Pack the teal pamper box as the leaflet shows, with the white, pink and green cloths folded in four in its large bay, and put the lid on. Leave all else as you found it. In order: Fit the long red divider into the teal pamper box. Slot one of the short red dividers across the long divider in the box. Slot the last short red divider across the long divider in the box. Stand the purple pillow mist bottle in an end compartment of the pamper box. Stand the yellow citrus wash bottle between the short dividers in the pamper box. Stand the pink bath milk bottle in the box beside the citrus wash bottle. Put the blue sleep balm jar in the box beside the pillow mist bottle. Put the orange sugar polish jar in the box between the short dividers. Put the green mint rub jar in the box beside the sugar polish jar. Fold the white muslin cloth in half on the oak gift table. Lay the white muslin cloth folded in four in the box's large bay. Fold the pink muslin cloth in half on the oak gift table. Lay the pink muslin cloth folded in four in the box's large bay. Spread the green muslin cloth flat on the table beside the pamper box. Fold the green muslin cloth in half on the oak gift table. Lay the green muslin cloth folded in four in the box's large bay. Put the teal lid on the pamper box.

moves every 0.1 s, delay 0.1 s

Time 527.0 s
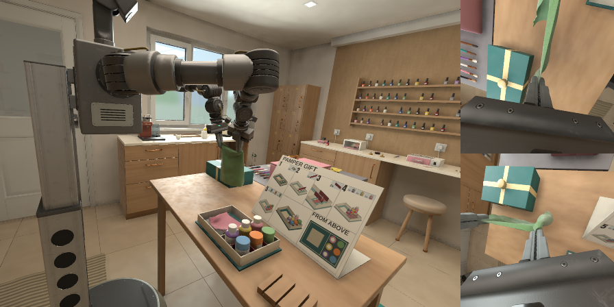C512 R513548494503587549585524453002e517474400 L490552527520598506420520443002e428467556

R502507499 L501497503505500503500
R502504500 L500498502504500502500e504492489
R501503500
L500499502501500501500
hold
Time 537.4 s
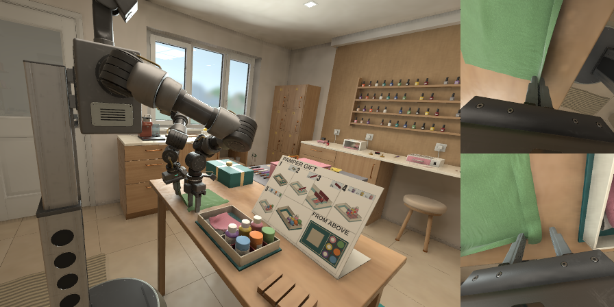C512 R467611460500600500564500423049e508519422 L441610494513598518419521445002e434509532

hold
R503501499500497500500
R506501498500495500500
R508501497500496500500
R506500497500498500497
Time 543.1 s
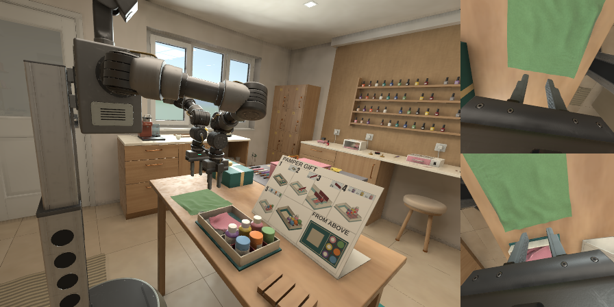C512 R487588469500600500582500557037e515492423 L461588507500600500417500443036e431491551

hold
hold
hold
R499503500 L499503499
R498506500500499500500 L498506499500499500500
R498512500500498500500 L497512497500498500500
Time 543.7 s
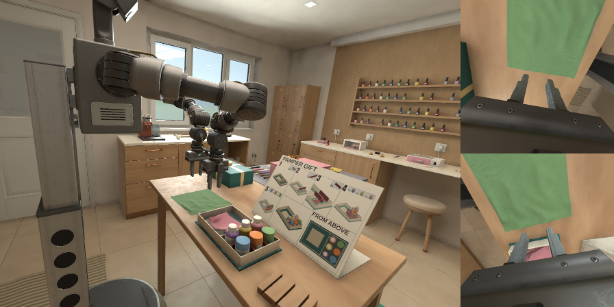C512 R487589469500600500582500557037e515493423 L461589506500600500418500443036e431492551

R497517501500498500500 L496517496500497500500
R496524501500497500500 L495524494500497500500
R495529501501496499500 L495528493500496500500
R496532501 L494531493499497500500
R497531501500498500500 L495530494499497500500
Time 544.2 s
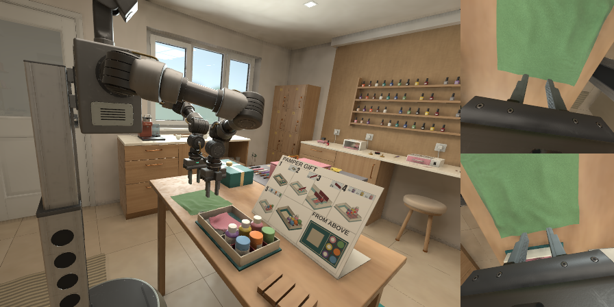C512 R485601469500600500579500561037e513502425 L458601504500600500421500439036e431501548

R498527500500498500500 L497527497
R498522500 L499522499
R499515500 L499516500
R500509500e498504502 L499510499e501504496
R500506500e499501502 L500506500
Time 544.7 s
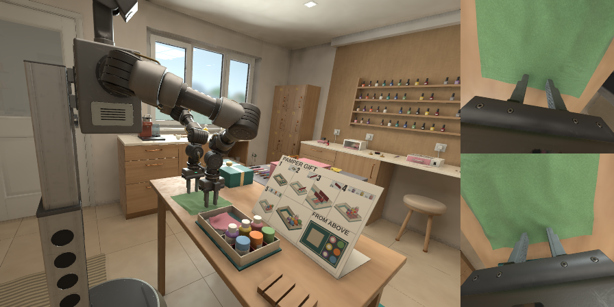C512 R485611469500600500578500563037e511509425 L458611503500600499422499437036e430509546

R500505500 L500505500
R500504500 L500504500
R500503500 L500503500
R500502500500500500497 L500502500
R500502500500500500509 L500502500
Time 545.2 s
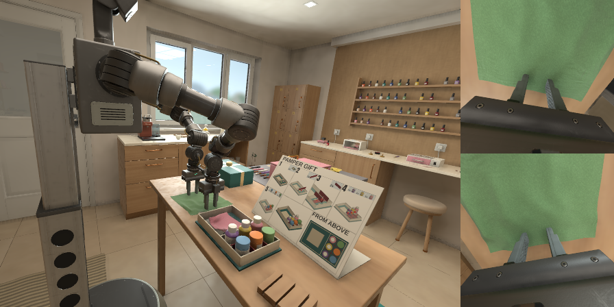C512 R485613469500600500578500563037e511510426 L458613503500600499422499437036e430509545

hold
hold
L500502500500500500500
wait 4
R500502500500500500495 L500502500500500500496
hold
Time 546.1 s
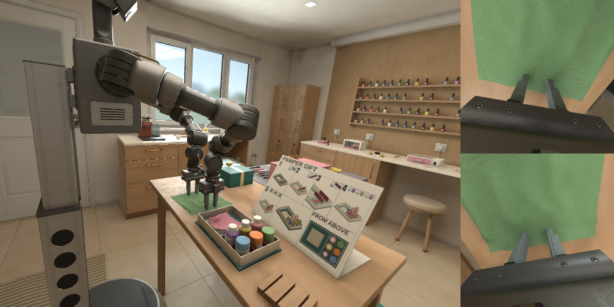C512 R485613469500600500578500563036e510510426 L458613503500600500422500437036e430509545

hold
hold
R500502500500501500496 L500502500500500500495
hold
hold
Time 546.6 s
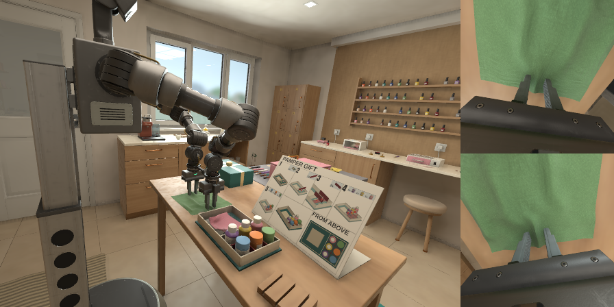C512 R485613469500600500578500562027e510510426 L458613503500600500422500437027e430509545

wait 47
R500502500500500500495 L500502500500500500496
hold
hold
hold
hold
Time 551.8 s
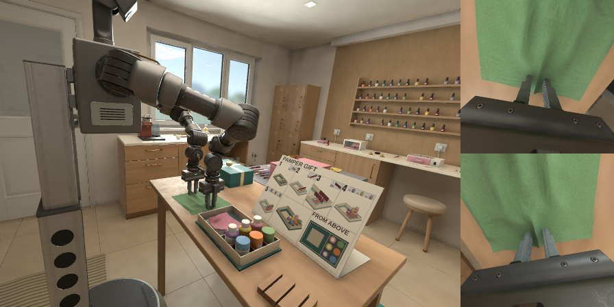C512 R485613469500600500578500562023e510510426 L458613503500600500422500438023e430509545

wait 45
R500502500500500500495 L500502500500500500495
hold
hold
hold
R500502500500500500496 L500502501500500500495
hold
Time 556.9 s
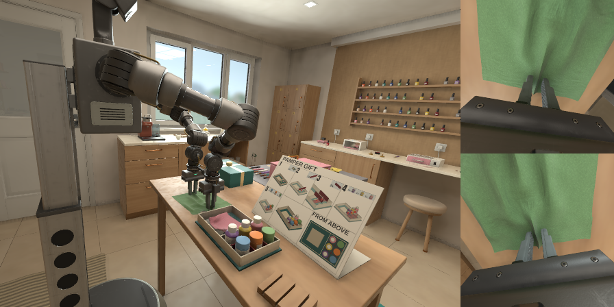C512 R485613469500600500578500562014e510510426 L458613503500600500422500438013e430509545

hold
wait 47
R500502500500500500496 L500502501500500500496
hold
R500502500500500500496
R501502500500500500497
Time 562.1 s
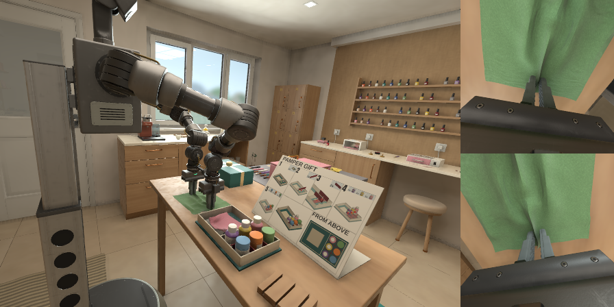C512 R485613469501600500578500562010e510510426 L458613503500600500422500438009e430509545

hold
hold
R500502500500500500505
hold
hold
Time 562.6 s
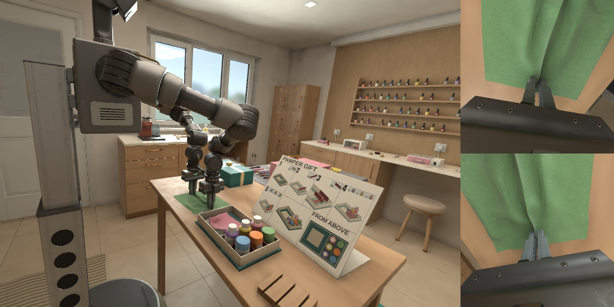C512 R485613469501600500578500562008e510510426 L458613503500600500422500438009e430509545

hold
R500502500500499500497 L500502500500500500497
hold
hold
hold
R500502500500500500504 L500502500500500500505
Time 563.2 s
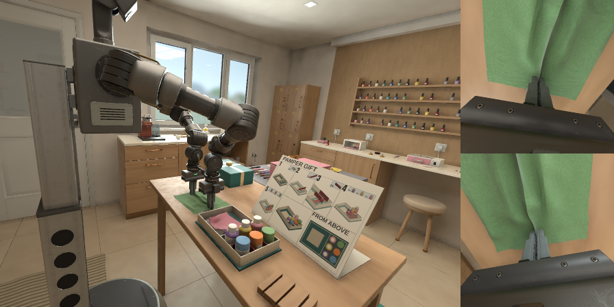C512 R485613469501600500578500563003e510510426 L458613503500600500422500438003e430509545

hold
R500502500500500500495 L500502500500500500495
hold
hold
hold
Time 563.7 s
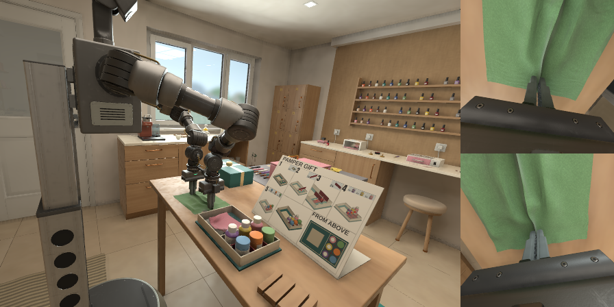C512 R485613470501600500578500563002e510510426 L458613503500600500422500438002e430509545

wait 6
R500500500 L500500501
R500497500 L500497501
R501492500 L500492501
R501486499 L499486500
R500481499 L499481500
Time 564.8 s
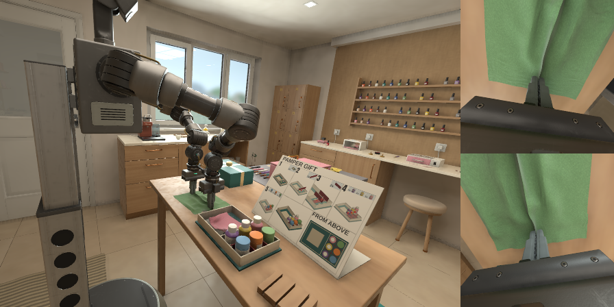C512 R485611470501600500578500563002e511508426 L458611503500600500422500438002e430508546

R500478499 L499478501
R501477500 L500477502
R502477501 L501477502
R502477502 L501477502
R502477502 L502477502
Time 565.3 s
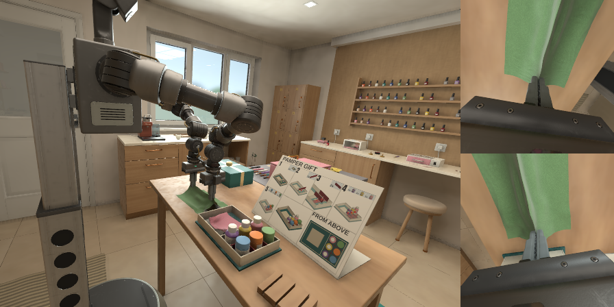C512 R485600469501600500578500563002e513500425 L458600504500600500422500438002e431500549

R504477503 L504477503
R505478505e503482502 L506478504
R508480507e503482502 L508480507e502483502
R510483508e502484502 L510483509e501483503
R512487510e501489502 L513487511
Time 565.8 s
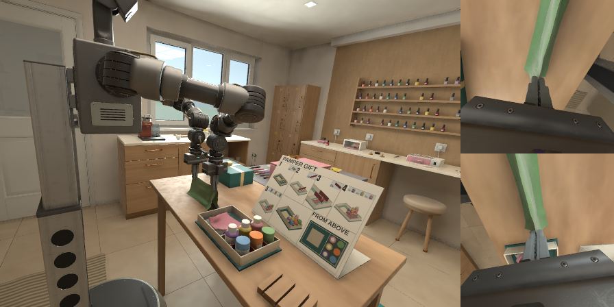C512 R488589472501600500578500563002e515492425 L460589506500600500422500438002e431492551

R514491512e501491502 L514491511
R513496511e500495503 L514496511
R513499511e499498505 L512499510
R509500508e499500504 L509500508
R506500505e500499501 L506500505
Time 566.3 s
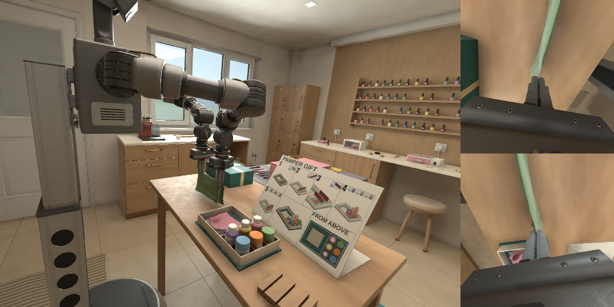C512 R495586477500600500578500563002e514490427 L467586511500600500422500438002e431489551

Re500499500
hold
hold
hold
R500500501
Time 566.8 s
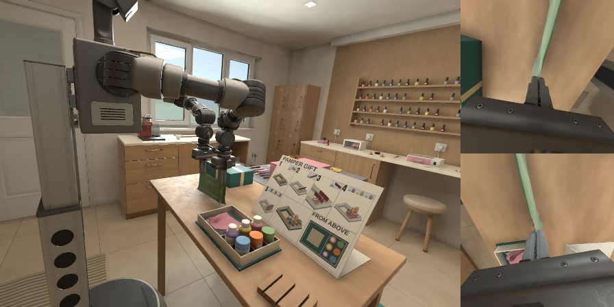C512 R496586477501600500578500563002e514490427 L468586512500600500422500438002e431489551

hold
hold
hold
hold
hold
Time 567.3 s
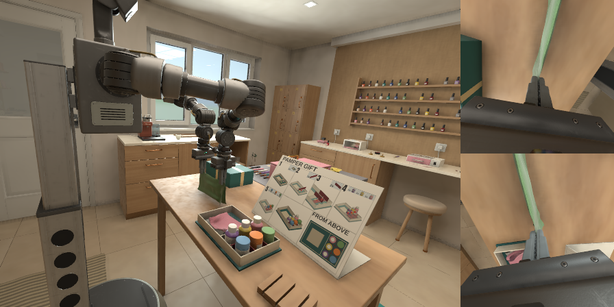C512 R496586478501600500578500563002e514490428 L468586512500600500422500438002e431489551

hold
hold
hold
hold
hold
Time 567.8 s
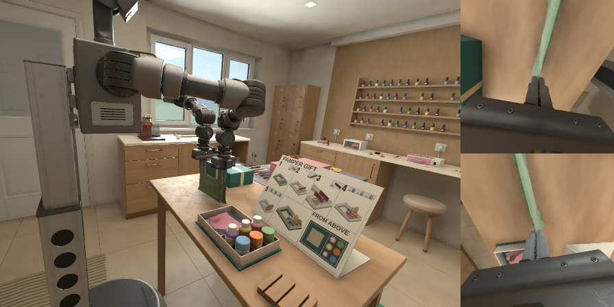C512 R496586478501600500578500563002e514490428 L468586512500600500422500438002e431489551

hold
hold
hold
hold
hold
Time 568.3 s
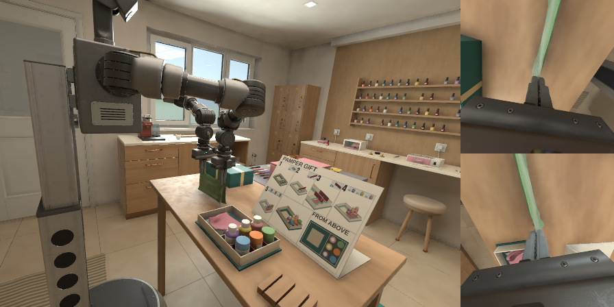C512 R496586478501600500578500563002e514490428 L468586512500600500422500438002e431489551

R499501499 L499501500
R497503498 L497503498
R495505496501500500500 L495505496
R493507494501500499500 L493507494500500499500
R490508491502500499500 L490508492501500498500
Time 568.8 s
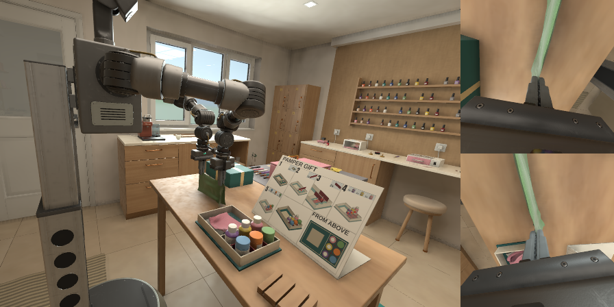C512 R494588476501600501578499563002e514491426 L466588511501600500422501438002e431491551

R487508490502500498500 L487508490502500498500
R486507489502500498500 L486507489502500498500
R486507488502500497500 L486506488502500498500
R486507488502500497500 L486507489502500497500
R486507489502500497500 L486508489503500497500
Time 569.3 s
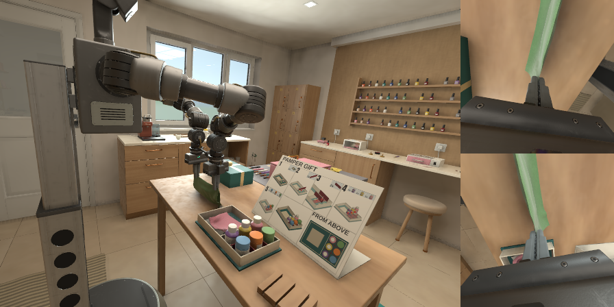C512 R487592471505600504578493563002e514496424 L460592505505600503422506438002e431494550

R487508490503500497500 L486509489503500497500
R487510489503500497500e498509499 L487509489503500497500
R488511489503500497500 L488510489503500497500
R488511490502500497500 L488511490503500497500
R489512491502500497500 L489512491503500497500
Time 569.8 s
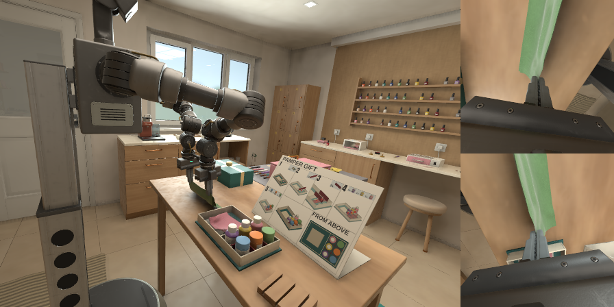C512 R481597466510599509577486562002e514500423 L453597500510599509423513438002e432499546

R489513492503500497500 L489512491502500496500e502510489
R489513492503500496500 L489513492502500496500e502510488
R490513491503500496500 L490514492503500496500
R490514492503500496500 L490514492504500496500
R490514492504500496500 L490514492504500496500
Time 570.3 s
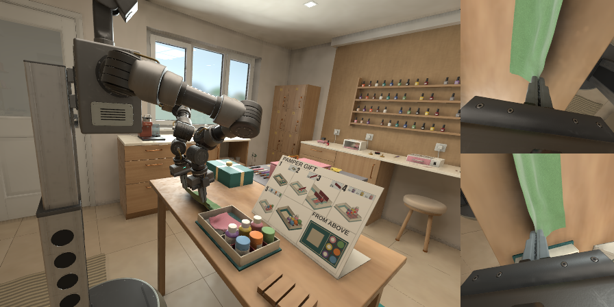C512 R476603462517598513576479561002e512509422 L448603496517598513424521439002e433505539

R489514492504500496500 L490513491503500496500
R490513492504500496500 L490513492503500496500
R491511493503500496500 L491511493503500496500
R492508493502500497500 L492509493503500497500
R494506495502500498500 L494506495502500498500
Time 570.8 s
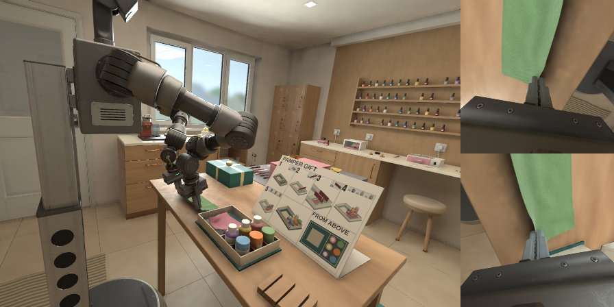C512 R471609458523596518575471560002e509517421 L444609492523596518425529440002e433512531

R496504497501500498500 L496504497501500499500
hold
hold
hold
R500499500500500500514 L500499500500500500514
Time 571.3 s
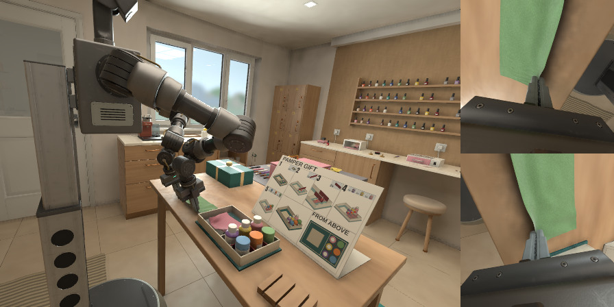C512 R470610458525595519574469560002e508519422 L443610492524595519426530440002e433513530

R500499500500500500530 L500499500500500500530
R500499500500500501500 L499498499
R499498499499500502523 L499498499499500501533
R497498498497500503500 L497499498498500503500
R495499497496500504500 L496500498496500505500
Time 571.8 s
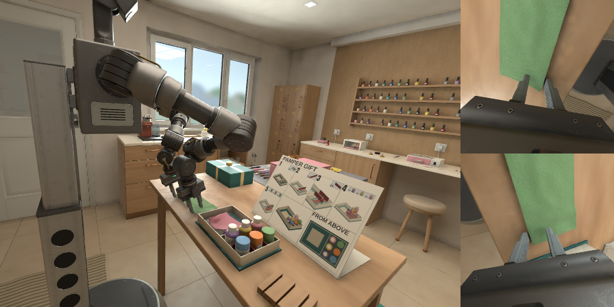C512 R470610457522596518575472560036e508518422 L442610491522596518425528440036e433512531

R493500495495500506500 L493500495495500506500
R492501493495500507500 L492500493494500506500
R490501492495500507500 L490501491494500507500
R490501491494500507500 L489501491494500507500
R490500492494500506500e502495505 L490500492495500506500
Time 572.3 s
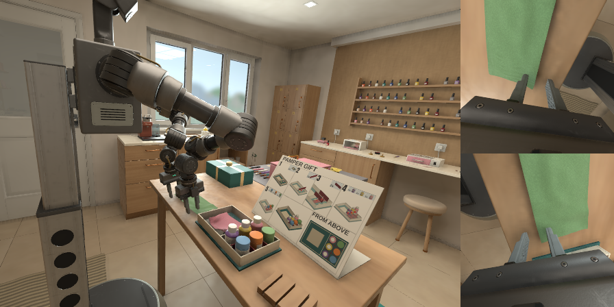C512 R466610454511599509577485562036e509517421 L438610488511599509423514438036e432513535

R492498494495500505500 L492498494495500506500
R494494495496500505500 L494493495496500505500e501494505
R496489496497500504500 L496489498497500504500e502490506
R499485499498498503500 L497486501498500503500
R501483501498496502500 L497484507498500502500
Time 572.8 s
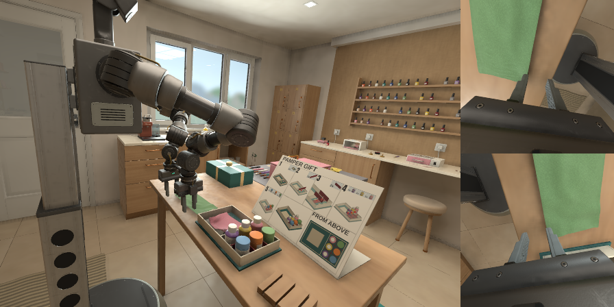C512 R463606451504600503577495563036e510513423 L435606486503600503422504437036e432511538

R503478504497492502500 L496476516498500502500
R504474507497488503500 L493471525498500503503
R503479510498484502500 L490472534498501502500
R502489510499483501503 L486478539499502501504
R500496511500482500500 L485482542
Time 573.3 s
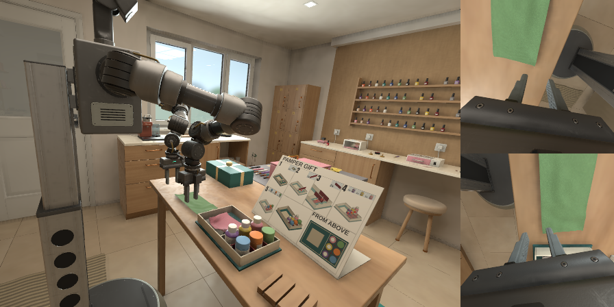C512 R465597455500600500562500578036e512504426 L431594499501600500421500438040e428501554

R500498512500482500500 L484484543500501501500e479479539
R499499512500481500500 L484484544500501501500
R500499512500482500500 L484484543500502500505
R500499512500482500500 L484485543500502500500
R500498511500482500500 L484484544
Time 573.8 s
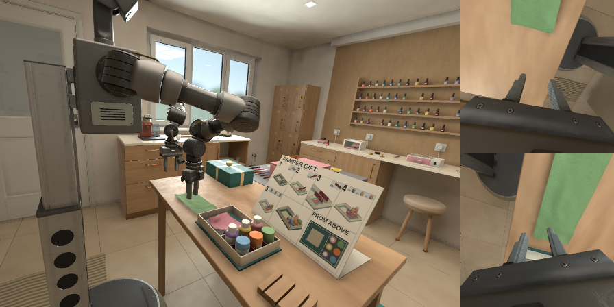C512 R465596461500600500535500594039e511503430 L424586520500600499420500440045e415491575

R499498511500482500500e498493512 L484484544501501500500
R500498512500482499503e497495513 L485484543500502500504
R500498512500482499500e497495513 L484484543
R499498511500482500500 L485485541
R500498511500482500500 L488488533501501500500
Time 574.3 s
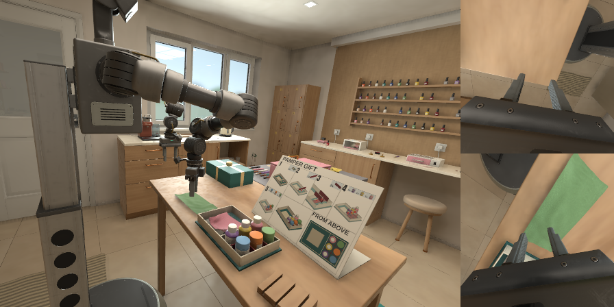C512 R465595467500600500504500600042e510500436 L416578542500600499418500442049e394482592

R500498511500482500500 L492492521
R500498511500482500500 L496495510
R501498511500482500500
R501499512500482500503
R500499512500482500500
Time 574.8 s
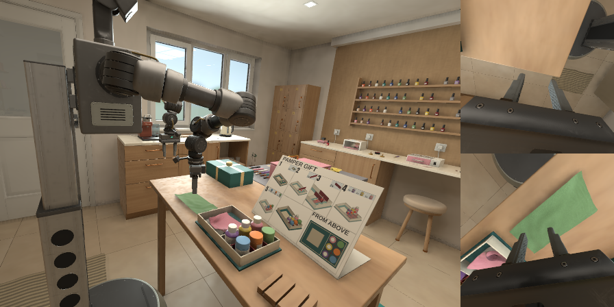C512 R465594472501600500473500596042e509499441 L414576548500600500418500443049e388480596

R499498512500482500500
R499498511500482500500
R499498511500482500500
R500498511500482500500
R500498509500486500500
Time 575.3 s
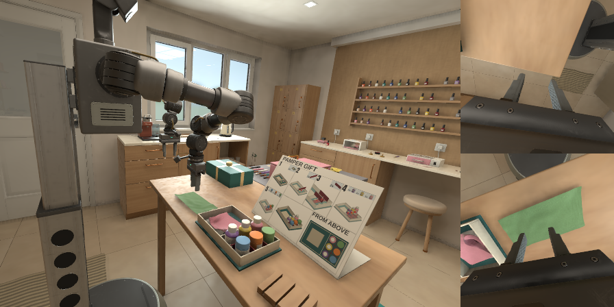C512 R465594478500600500444500583045e507497445 L414576548500600500418500443049e388480595

R500499506500491500500
hold
hold
hold
R500503500 L500500500
R499506500
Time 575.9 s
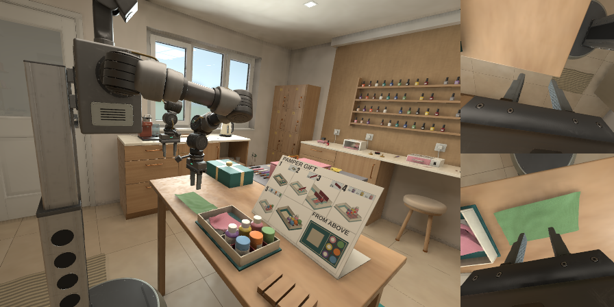C512 R465593480500600500438500578045e507497446 L414576548500600500418500443049e388480595

R498510499500499500500e499505501
R498514499e498508501
R498518499
R497522499501500501500
R497523499
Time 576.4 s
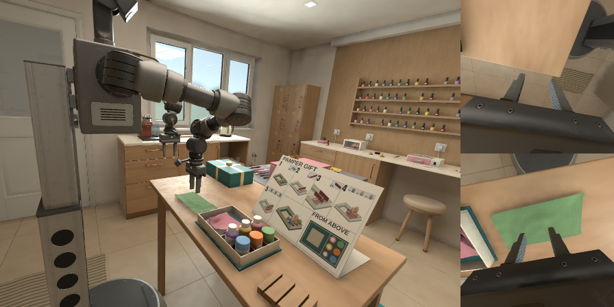C512 R464600479500600500437500578045e505502446 L414576548500600500418500443049e388480595

R497523499
R498520500
R499517500
R500512500
R500508500
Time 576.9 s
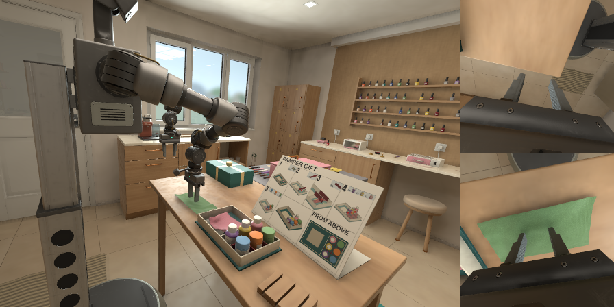C512 R463610479500600501437499578045e504510445 L414576548500600500418500443049e388480595

R500505500
R499504500
R500504500
R500504500
R500503500
